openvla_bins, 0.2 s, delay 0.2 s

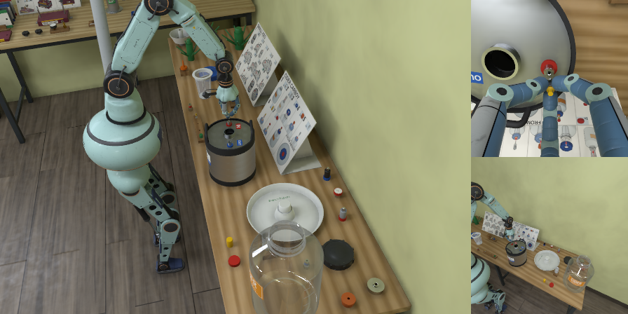R -29 -184 1970, 6 74 67, 31 -65 69, 6, tips 0 -10 146, 11 6 146, -8 6 146. Base. Camera 1460, -6 -74 -67

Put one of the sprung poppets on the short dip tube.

127 131 129 130 128 127 0 128 128 128 128 128 129 127 127 128 128 128 128
